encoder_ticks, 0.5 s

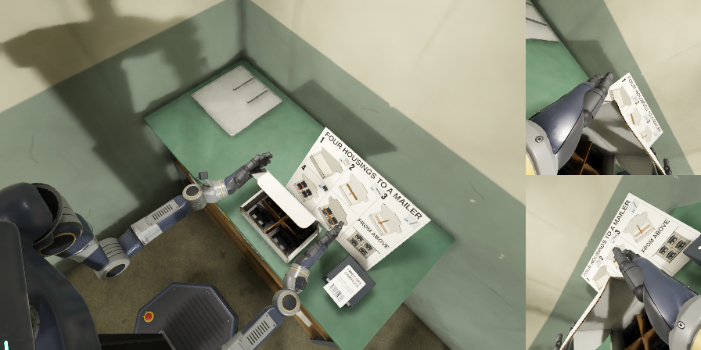R joints 11 4 -11 82 102 -23 -5, 588 -94 1024, 51 86 8, 86 -50 -9, 30, tips 55 104 74, 27 143 97, 4 153 102, -17 145 98, -40 121 87. L joints 0 3 -1 83 102 -21 -5, 585 93 1025, 53 -84 8, -85 -53 9, 29, tips 56 -104 74, 27 -143 97, 5 -153 102, -17 -145 98, -40 -121 87. Torso joints 685. Base. Camera 275 -213 1906, 32 33 -89, 75 -66 2
2169,2097,1923,2979,3208,1789,1992,30,55,104,74,27,143,97,4,153,102,-17,145,98,-40,121,87,2047,2082,2039,2996,3205,1814,1989,29,56,-104,74,27,-143,97,5,-153,102,-17,-145,98,-40,-121,87,685,0,0,2048

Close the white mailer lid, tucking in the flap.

2215,2110,1928,3111,2691,1613,2564,29,55,104,75,27,143,97,4,153,102,-17,145,98,-40,123,85,2087,2093,2051,3131,2655,1630,2588,29,56,-104,74,27,-143,96,5,-153,102,-17,-145,98,-40,-122,85,685,0,0,2048
